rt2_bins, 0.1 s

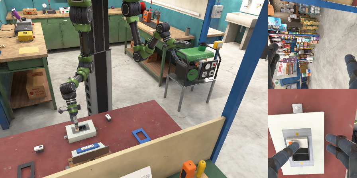R 375 -496 68, 1 -1 -100, -96 27 -1, 52, tips 0 -35 145, 12 34 146, -12 35 147. L 621 220 451, 97 0 -26, -26 0 -97, 126, tips 0 75 145, 12 -74 147, -12 -74 147. Base. Camera 1279 -858 921, -61 59 -54, 67 74 4

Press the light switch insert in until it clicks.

0 128 128 128 128 128 128 147 128 128 128 128 128 128 128 128 128 128 128 128 128 128 128 0 128 128 128 128 128 128 128 128 128 128 128 128
